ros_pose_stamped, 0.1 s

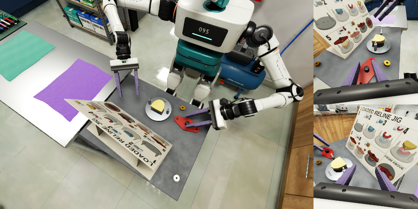R 532 -206 122, 64 45 -61, 57 -82 0, 74. L 501 113 55, 35 -71 -61, -89 -45 0, 44. Base. Camera 796 86 736, -40 -21 -89, -46 89 0
right_pose: {position: {x: 0.5320, y: -0.2058, z: 0.1224}, orientation: {x: -0.857, y: -0.270, z: -0.418, w: 0.133}}
right_gripper: {position: 0.0738}
left_pose: {position: {x: 0.5006, y: 0.1135, z: 0.0554}, orientation: {x: 0.765, y: -0.471, z: 0.374, w: 0.232}}
left_gripper: {position: 0.0440}
base: {forward: 0.0000, left: 0.0000, turn_left: 0.000}

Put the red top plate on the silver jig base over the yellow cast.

left_pose: {position: {x: 0.4997, y: 0.1139, z: 0.0514}, orientation: {x: 0.765, y: -0.471, z: 0.374, w: 0.231}}
base: {forward: 0.0001, left: 0.0000, turn_left: 0.000}
